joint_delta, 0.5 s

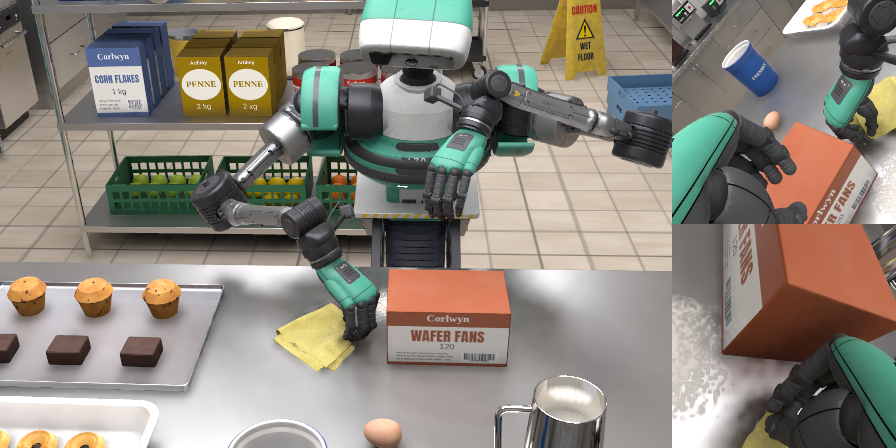R joints 64 42 -49 101 -106 75 167, 534 -105 16, -1 -4 -100, 52 85 -4, 0, tips 15 37 124, 21 52 126, 4 54 125, -13 55 121, -28 53 109. L joints 103 47 -65 123 76 -80 46, 455 41 215, 11 -8 -99, -85 50 -14, 24, tips 15 -27 124, 21 -66 125, 4 -67 125, -13 -67 122, -28 -69 109. Torso joints 221. Camera 1702 -12 872, -87 -9 -48, -8 100 -4

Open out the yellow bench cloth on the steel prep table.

R519506513503519524501499t500506499i500495499m500497500r500492500l500497500 Lr500500500l500500500
